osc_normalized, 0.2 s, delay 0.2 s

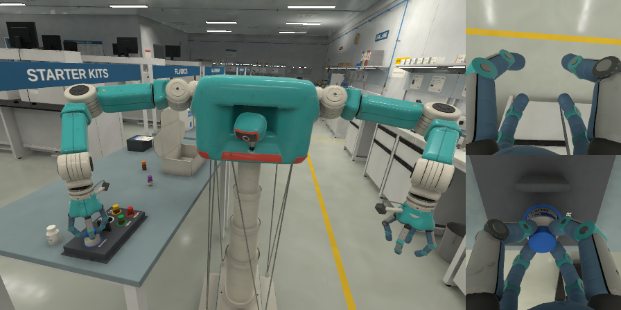R 362 -472 62, 0 1 -100, 79 61 1, 22, tips 0 -18 123, 17 0 123, 0 18 123, -19 0 122. L 379 417 102, -1 0 -100, -77 -64 0, 54, tips 0 34 123, 34 0 123, 0 -34 123, -33 0 123. Base. Camera 898 -52 538, -93 -2 -36, -4 100 4

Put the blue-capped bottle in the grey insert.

[0.000, 0.000, 0.018, 0.000, 0.000, 0.000, 0.56, 0.000, -0.022, -0.001, 0.024, 0.000, -0.001, 0.000, 0.022, 0.000, -0.023, 0.000, 0.000, 0.000, 0.000, 0.000, 0.000, 0.000, 0.000, 0.14, 0.000, 0.000, 0.000, 0.000, 0.000, 0.000, 0.000, 0.000, 0.000, 0.000, 0.000, 0.000, 0.000, 0.000, 0.000]
